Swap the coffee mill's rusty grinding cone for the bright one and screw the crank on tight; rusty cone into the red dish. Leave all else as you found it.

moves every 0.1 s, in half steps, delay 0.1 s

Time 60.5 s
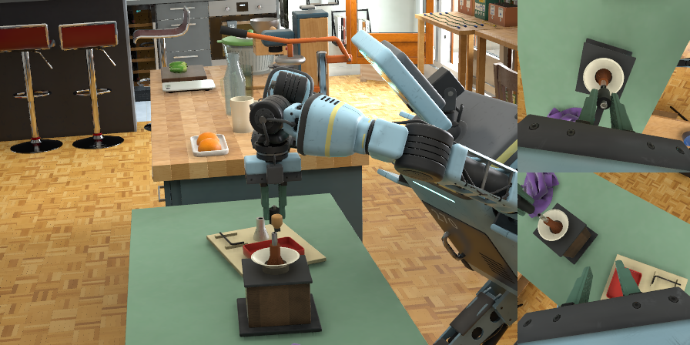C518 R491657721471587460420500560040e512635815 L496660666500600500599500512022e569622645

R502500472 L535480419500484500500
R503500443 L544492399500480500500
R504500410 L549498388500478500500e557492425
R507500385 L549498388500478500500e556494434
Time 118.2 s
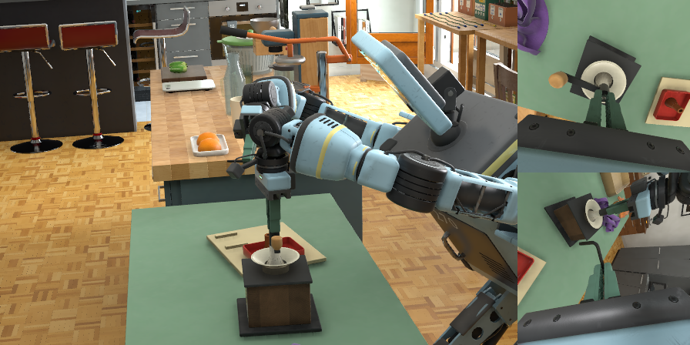C518 R480647723484551416490414450004e520644836 L495669667500600500484500599009e564636640

L500500500500566500500
L500500500500524500519
hold
hold
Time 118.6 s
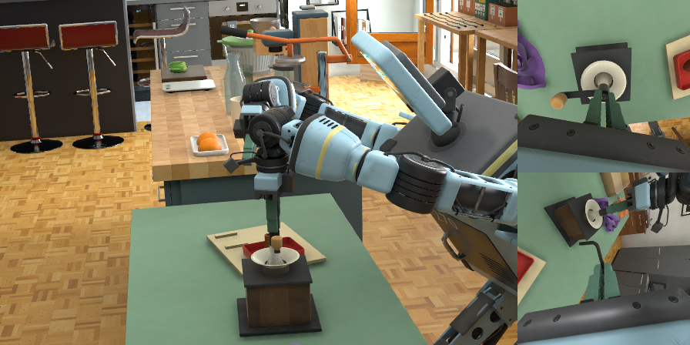C518 R480647723484551416490414450004e519644836 L495668667500600500524500597016e564636640

hold
hold
hold
L500482500
R501500496 L502462497
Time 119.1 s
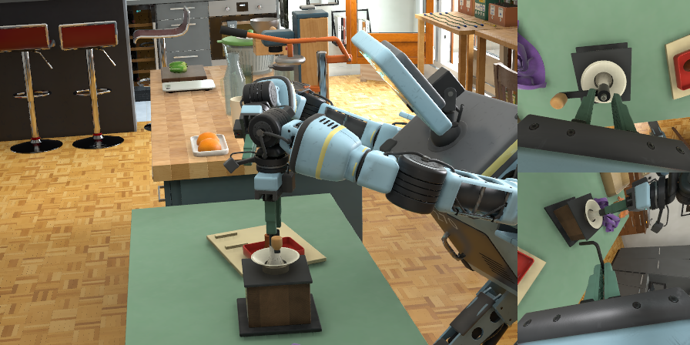C518 R480647723484551416490414450004e520644835 L495668667500600500524500597029e564636640

R502502477500502500500 L509450484500492500500
R503504451500506500500 L516448463500482500531
R504506417502510501500e477468442 L532466427500466500500e533480453
R507506393502512501500e475456421 L544486399500452500500e547490423
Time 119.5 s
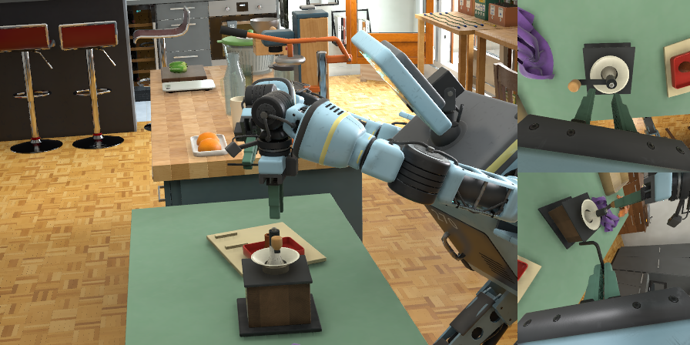C518 R481647716481552416488414450004e518642832 L498658661500600500515500599036e566632641

R508506381499514502500e472462407 L550496384500444500500e554500416
R508508381499514502500e473478400 L550498384500442500500e556504424
R508508384497514500500 L551498386500442500500e556506431
R508508388497514500500 L551498386501444498500e556506441
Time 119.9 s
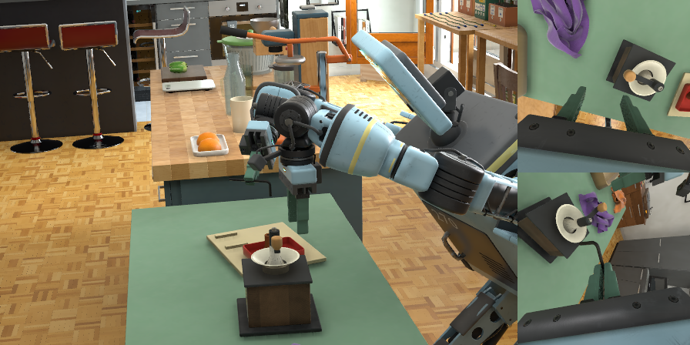C518 R483649690473552419484414451004e511635812 L508657636499600500473500596060e577631624

R507512403499510502500 L550496384500444500500e553504449
R504520425499508502500 L548498387500446500500e550506457
R500528458 L540498408500454500500e540506467
R499536487 L529498435500468500500e527502480
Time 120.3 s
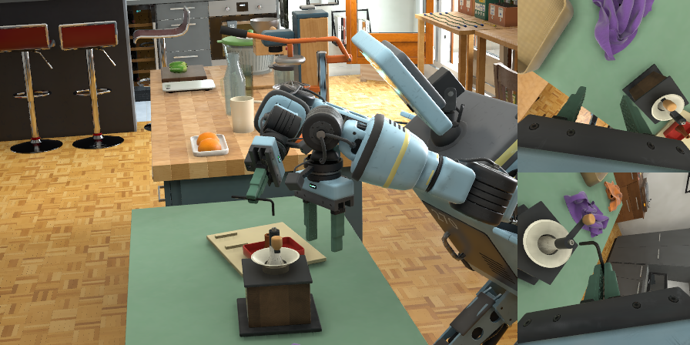C518 R484654670467551420481414453004e510631790 L520656609500600500433500574060e591633610

R499532502 L513498468498484499500
R499524504 L504500491498494499500
R500516503
R500512500
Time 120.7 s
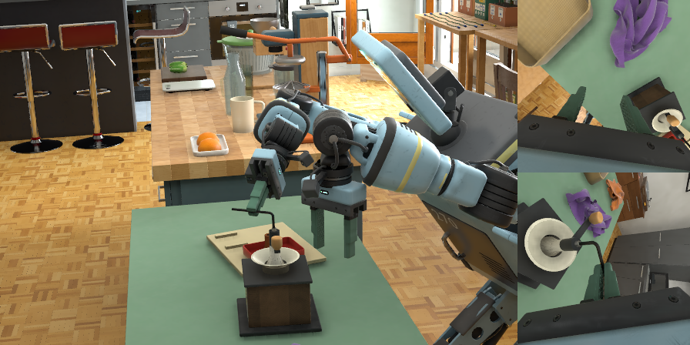C518 R484658670467550420481413454004e509633791 L522656605500600500427500569060e592633609

hold
hold
hold
R503510502504502501500
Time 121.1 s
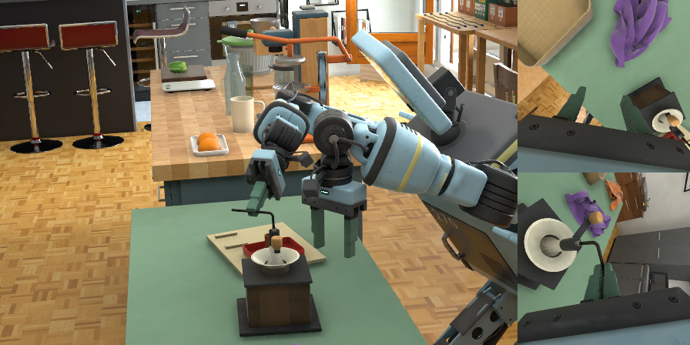C518 R484658670467549419481413455004e509634791 L522656605500600499428500569060e593633609

R505510503504506501500
R507510505503512500500
R505508506502518501500
R505508506504520501500e499502487
